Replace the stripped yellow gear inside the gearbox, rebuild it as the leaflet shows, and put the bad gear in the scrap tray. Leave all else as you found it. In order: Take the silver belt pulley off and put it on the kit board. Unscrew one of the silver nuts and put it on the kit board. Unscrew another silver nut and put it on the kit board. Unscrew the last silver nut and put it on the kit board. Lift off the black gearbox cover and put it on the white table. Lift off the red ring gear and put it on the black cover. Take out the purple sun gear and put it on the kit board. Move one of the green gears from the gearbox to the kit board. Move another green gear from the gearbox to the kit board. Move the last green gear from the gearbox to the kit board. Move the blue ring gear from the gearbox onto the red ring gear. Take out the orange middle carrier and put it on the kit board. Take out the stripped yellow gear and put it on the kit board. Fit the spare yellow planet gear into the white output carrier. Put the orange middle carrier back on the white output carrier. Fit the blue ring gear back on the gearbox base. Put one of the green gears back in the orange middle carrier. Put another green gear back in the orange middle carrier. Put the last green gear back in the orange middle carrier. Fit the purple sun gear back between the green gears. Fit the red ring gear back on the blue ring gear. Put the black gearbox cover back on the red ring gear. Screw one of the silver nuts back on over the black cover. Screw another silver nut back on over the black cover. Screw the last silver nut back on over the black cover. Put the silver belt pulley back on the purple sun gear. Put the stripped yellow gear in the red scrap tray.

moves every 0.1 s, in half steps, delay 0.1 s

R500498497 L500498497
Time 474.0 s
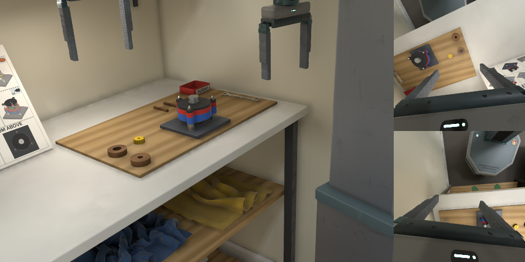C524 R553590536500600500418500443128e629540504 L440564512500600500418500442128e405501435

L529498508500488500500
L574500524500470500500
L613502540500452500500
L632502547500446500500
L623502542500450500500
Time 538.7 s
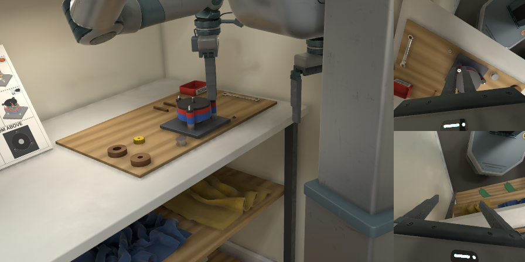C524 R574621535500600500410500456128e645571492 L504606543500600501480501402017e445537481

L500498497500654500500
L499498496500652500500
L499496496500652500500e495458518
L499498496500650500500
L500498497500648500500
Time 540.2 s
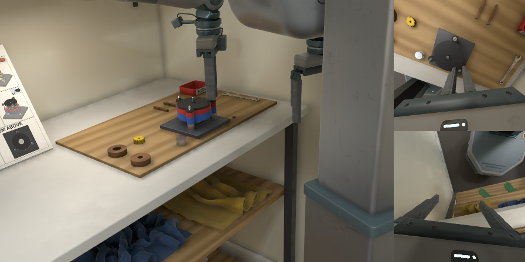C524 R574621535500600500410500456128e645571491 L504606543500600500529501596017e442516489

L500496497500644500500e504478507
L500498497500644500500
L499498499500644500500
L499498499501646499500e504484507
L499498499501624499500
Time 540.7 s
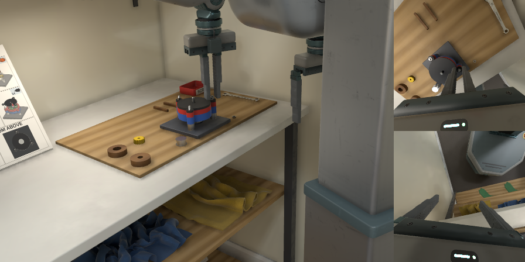C524 R574621535500600500410500456128e645571491 L504606543499600500598501522017e443512491

L499498496500580500500
L499498496500536500500
hold
hold
hold
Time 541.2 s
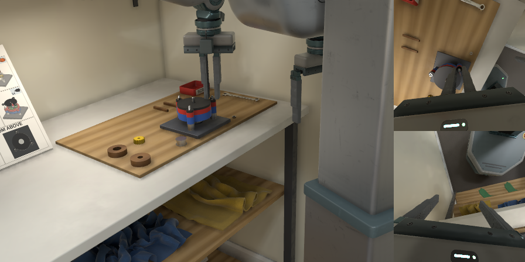C524 R574621535500600500410500456128e645571491 L504606543500600500597501476017e443510491

L499498499500452500489
L499498499500406500500e500510497
L499498499500368500500
L497498497500358500500
L497498497500354500500e502520496
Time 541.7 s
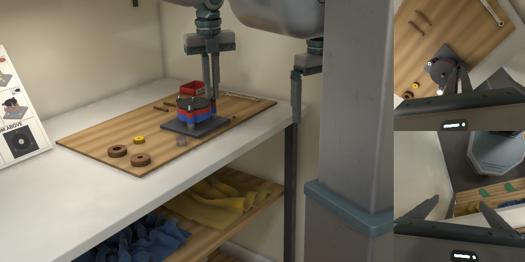C524 R574621535500600500410500456128e645571491 L504606543500600500596500527009e443511491

L497498497500354500500
L497498497500354500500
L497500497500356500500e504524496
L499500496500356500500
L499500496499354501500
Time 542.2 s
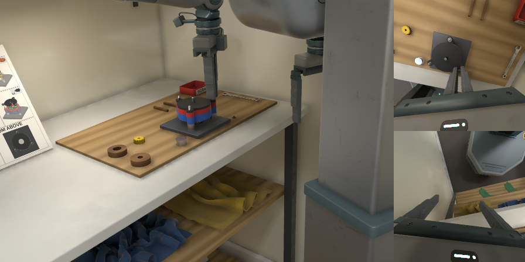C524 R574621535500600500410500456128e645571491 L504606543500600500523500597009e442515489

L499500496499354501500e506524495
L499500496499354501500
L499500496500356500500
L499500496500354500500e503528492
L499500496500354500500
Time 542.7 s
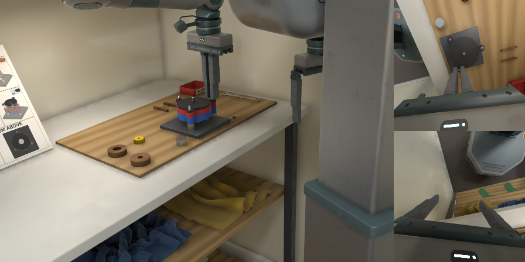C524 R574621535500600500410500456128e645571491 L504606543500600500427500568009e442520487

L499500496500354500500
L499500496500354500500
L499500496499352499500e506532489
L499500496499350499500
L499500496499348499500
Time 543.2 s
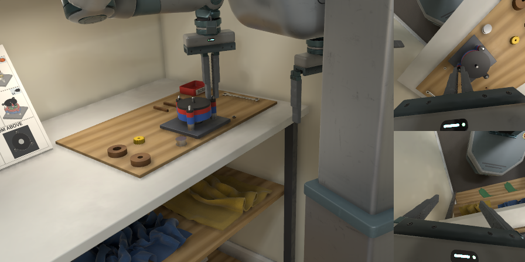C524 R574621535500600500410500456128e645571492 L504606543500600500405500468009e443527485

L499500496500348500500
L499500496500348500500e513540485
L499500496500348500500
L500500497500348500500e518538487
L500500497500376500500
